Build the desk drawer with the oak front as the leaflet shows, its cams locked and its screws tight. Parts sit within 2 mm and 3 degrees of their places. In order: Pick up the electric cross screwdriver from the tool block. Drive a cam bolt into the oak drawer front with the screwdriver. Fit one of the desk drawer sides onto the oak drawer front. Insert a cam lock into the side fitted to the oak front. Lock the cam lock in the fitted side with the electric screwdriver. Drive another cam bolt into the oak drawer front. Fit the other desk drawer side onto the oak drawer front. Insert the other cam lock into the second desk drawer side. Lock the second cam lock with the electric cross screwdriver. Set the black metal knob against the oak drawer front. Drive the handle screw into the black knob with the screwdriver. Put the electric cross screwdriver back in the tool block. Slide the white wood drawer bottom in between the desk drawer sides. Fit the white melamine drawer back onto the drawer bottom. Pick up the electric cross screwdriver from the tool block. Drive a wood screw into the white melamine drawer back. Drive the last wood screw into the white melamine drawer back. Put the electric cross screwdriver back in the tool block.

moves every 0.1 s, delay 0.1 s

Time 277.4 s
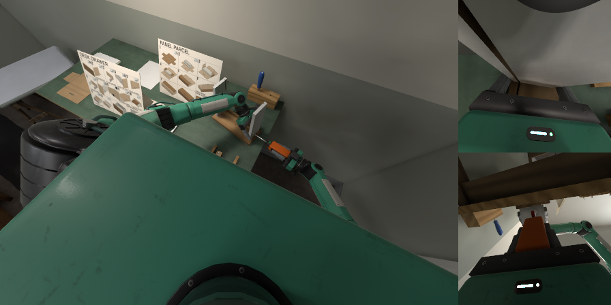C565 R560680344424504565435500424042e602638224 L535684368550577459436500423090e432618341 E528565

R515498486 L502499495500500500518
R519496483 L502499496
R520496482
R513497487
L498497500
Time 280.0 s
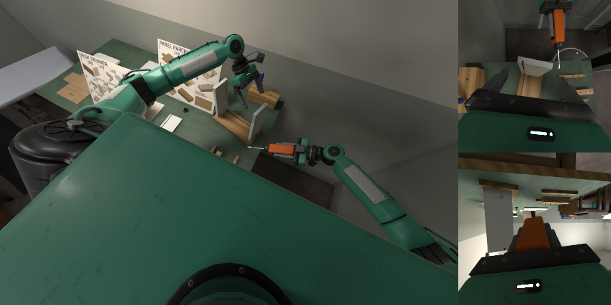C565 R550654329413541527480519404042e630616226 L525626375543583465437500422108e419596353 E528565

R472468494514472481500 L456486537509499513500
R473468495516472483500 L453496540510498514500
R474468496517472485500 L453500541511498514500
R475469497517472486500 L454501541511498514500
R475468498517472487500 L454500540511498514500
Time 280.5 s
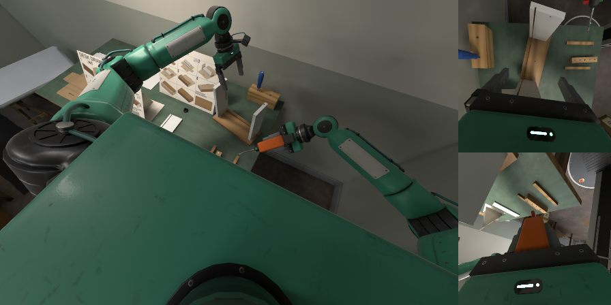C565 R535638326425566500538543418042e632604248 L501620397523596482440499420108e412584357 E528565

R475468497517471488500e487474545 L454501540510498513500
R475467498518471489500e485472544 L453500541510499512500
R474466499518471489500e482471543 L459500536508499510500
R475466499517471490500e478471542 L469499526505499506500
R475465499516470489500e475467542 L481499516503500503500
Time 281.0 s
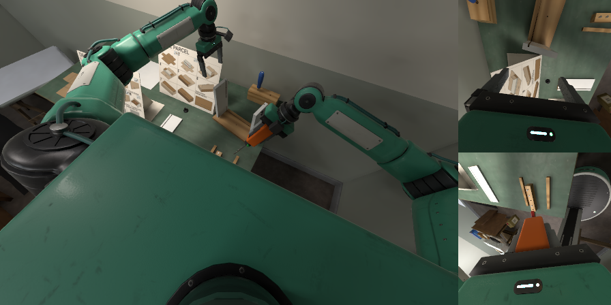C565 R521621325445583489581549467042e625590271 L478621418502600497443499418108e407577357 E528565

R474465499516470489500e471465541 L493499506502500502500
R473463500515470488500e467461540
R473462500514471487500e463458538
R470459500513471485500e457450537
R468456500512473482500e448445535 L500499498
